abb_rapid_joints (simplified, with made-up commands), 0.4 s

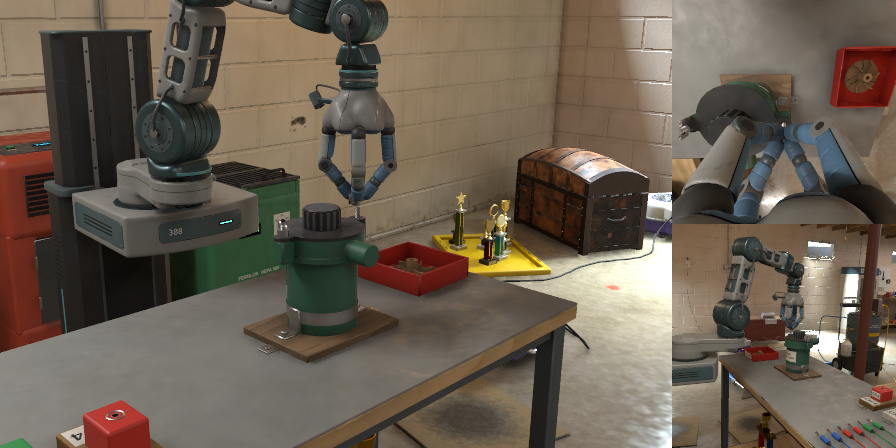R joints 9 -31 8 102 0 70 -27, 551 110 216, 0 0 -100, 65 76 0, 7, tips 0 -13 156, 13 0 156, 0 13 156, -13 0 156. Torso joints 577. Base. Camera 1438 -670 486, -74 62 -27, 64 77 0
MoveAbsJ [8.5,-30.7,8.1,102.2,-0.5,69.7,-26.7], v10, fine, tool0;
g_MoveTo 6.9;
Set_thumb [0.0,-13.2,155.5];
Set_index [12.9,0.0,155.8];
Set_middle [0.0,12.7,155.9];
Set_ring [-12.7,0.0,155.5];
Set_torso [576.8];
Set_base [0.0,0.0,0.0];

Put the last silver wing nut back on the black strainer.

MoveAbsJ [8.7,-30.8,8.5,103.0,-0.4,68.5,-26.8], v20, fine, tool0;
g_MoveTo 0.0;
Set_thumb [0.0,-6.9,152.0];
Set_index [1.4,0.0,149.4];
Set_middle [0.0,1.0,149.3];
Set_ring [-2.5,0.0,149.8];
Set_base [0.1,0.0,0.0];
